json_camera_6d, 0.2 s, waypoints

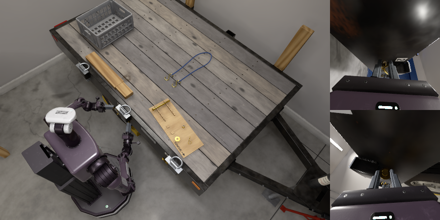R -285 114 1768, 3 -97 24, 23 24 94, 28. L -428 -23 1836, 100 3 -4, -3 -43 -90, 18. Base. Camera 2246, 4 -48 -88
{"right": {"position": [-0.285, 0.114, 1.768], "rotation": [0.972, -0.032, -0.232, 0.233, 0.241, 0.942], "gripper": 0.028}, "left": {"position": [-0.428, -0.023, 1.836], "rotation": [0.042, -0.903, 0.428, -0.026, -0.429, -0.903], "gripper": 0.018}, "base": [0.000, 0.000, 0.000]}

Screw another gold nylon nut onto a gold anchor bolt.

{"right": {"position": [-0.284, 0.109, 1.770], "rotation": [0.972, -0.034, -0.232, 0.233, 0.242, 0.942], "gripper": 0.028}, "left": {"position": [-0.425, -0.024, 1.833], "rotation": [0.038, -0.847, 0.530, 0.101, -0.524, -0.845], "gripper": 0.000}, "base": [0.000, 0.000, 0.000]}
